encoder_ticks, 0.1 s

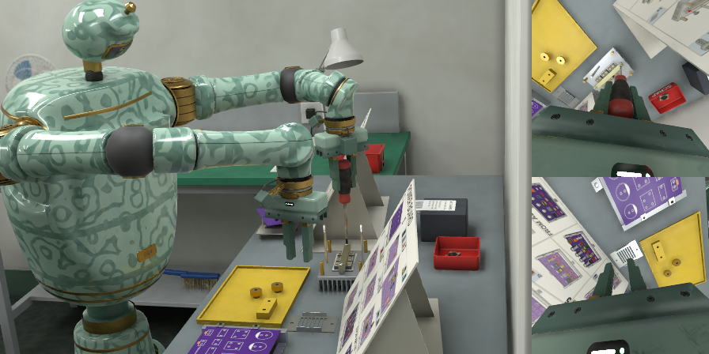R joints 103 2 -104 63 -108 98 -65, 545 6 174, -1 -1 -100, -100 -7 1, 25. L joints 93 63 -82 106 128 -117 -130, 461 331 206, 1 0 -100, 53 85 0, 29. Torso joints 336. Base. Camera 1336 -1172 754, -56 78 -29, 82 56 -8
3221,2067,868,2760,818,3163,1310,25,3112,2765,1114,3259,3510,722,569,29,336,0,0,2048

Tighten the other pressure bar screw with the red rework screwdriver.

3221,2067,869,2760,818,3163,1310,25,3080,2763,1157,3256,3523,697,343,19,336,0,0,2048
